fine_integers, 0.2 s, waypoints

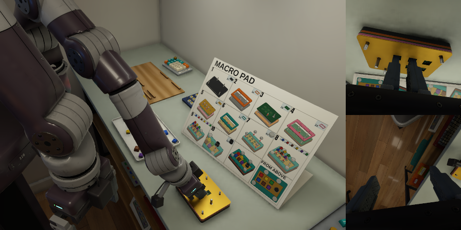R 327 -190 241, -1 0 -100, 30 95 0, 94. L 516 37 34, 41 28 -87, -60 80 -2, 17. Base. Camera 501 -426 683, -10 77 -63, 99 12 -1
32677,-19000,24122,-4744,-30955,-2,9400,51616,3691,3446,-8396,25011,1892,1697,0,0,0

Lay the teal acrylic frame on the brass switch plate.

32683,-18982,24127,-4745,-30956,11,9400,51604,3812,4743,-8375,25009,1880,2698,-17,17,1
